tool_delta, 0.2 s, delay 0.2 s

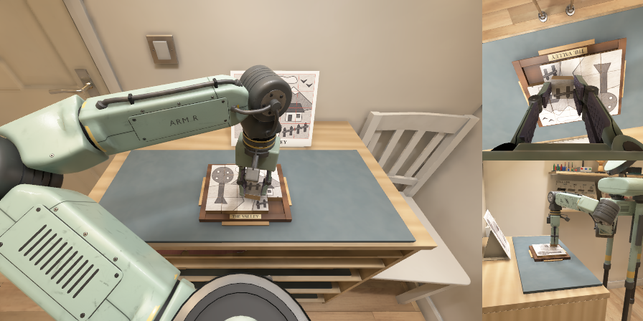R 32 382 291, -2 100 1, -98 -2 20, 39. Base. Head 0 45. Camera 468, 0 70 71, 100 0 0

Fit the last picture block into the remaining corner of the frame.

R516436501501501478492 B500500500 E500500
